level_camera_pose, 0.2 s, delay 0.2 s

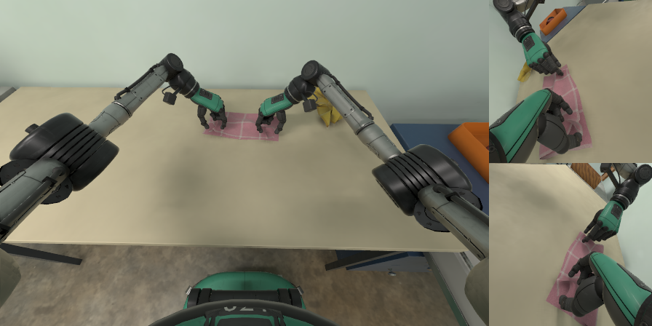R 86 446 463, 1 100 -1, -99 1 11, 24, tips 15 20 124, 15 74 125, 6 44 74, -10 40 66, -21 39 59. L -107 447 485, -2 100 0, -100 -2 1, 24, tips 15 -20 124, 15 -74 125, 6 -43 74, -10 -40 66, -21 -39 59. Base. Head 0 45. Camera 1254, 0 81 58, 100 0 0
R521612366501600499401501511024t500500500i500500500m500500500r500500500l500500500 L473612371498600500400498501024t500500500i500500500m500500500r500500500l500500500 B500500500 E500500

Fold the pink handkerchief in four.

R523605365500600499401500511025t500499500 L472606371499600500400499501024t500501500r500500499
